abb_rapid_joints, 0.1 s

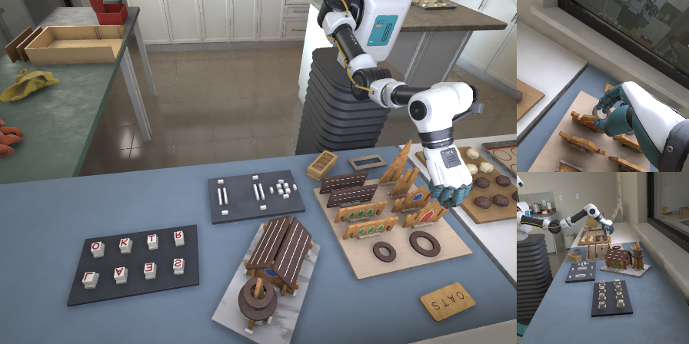R joints 68 -5 52 7 -79 6, 734 -140 133, -1 21 -98, 100 4 0, 16, tips 15 32 125, 24 62 125, 6 63 126, -10 40 66, -22 39 60. Torso joints 304. Base. Camera 1072 -681 624, -69 17 -70, 20 98 4
MoveAbsJ [67.8,-4.6,52.3,7.1,-78.6,6.0], vmax, fine, tool0;
g_MoveTo 16.0;
Set_thumb [15.4,31.6,124.6];
Set_index [23.6,62.4,125.0];
Set_middle [5.9,62.8,125.6];
Set_ring [-10.2,39.7,66.1];
Set_little [-21.7,38.6,59.7];
Set_torso [304.1];
Set_base [0.0,0.0,0.0];

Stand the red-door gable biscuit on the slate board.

MoveAbsJ [67.3,-4.5,52.5,7.3,-78.4,5.9], vmax, fine, tool0;
g_MoveTo 16.2;
Set_thumb [15.3,31.6,124.6];
Set_index [23.6,61.7,124.8];
Set_ring [-10.2,40.0,65.7];
Set_little [-20.8,38.7,59.3];
Set_base [0.0,-0.2,0.0];
